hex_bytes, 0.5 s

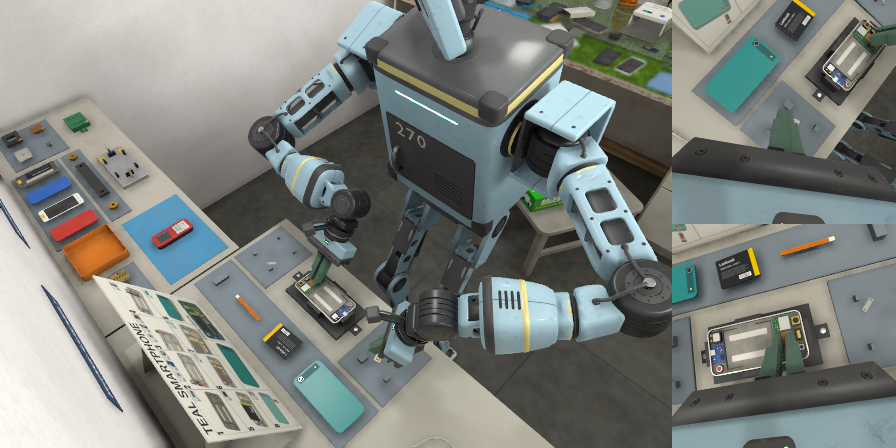R -87 941 661, -43 82 -37, -66 -1 75, 7. L 45 890 445, -48 87 15, 33 1 94, 0. Base. Camera 1845, -3 75 66, 100 4 0

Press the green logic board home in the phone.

83C81F837800800800FF5800800800800800800FFF800800800
